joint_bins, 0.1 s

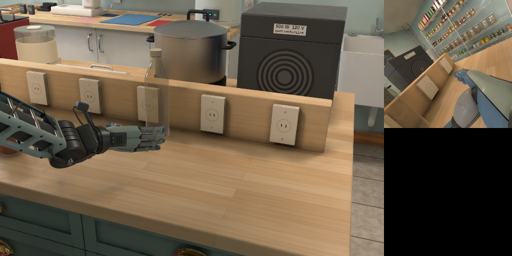R joints -99 -3 -13 132 44 -36 49, 365 497 120, -16 96 -22, 99 16 -1, 81, tips 12 -31 89, 18 110 90, 3 110 91, -11 111 88, -26 105 70. Camera 822 -359 550, -31 86 -41, 94 35 1

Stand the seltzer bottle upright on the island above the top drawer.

128 136 130 121 128 127 129 255 128 128 128 128 128 128 128 128 128 128 128 128 128 128 128
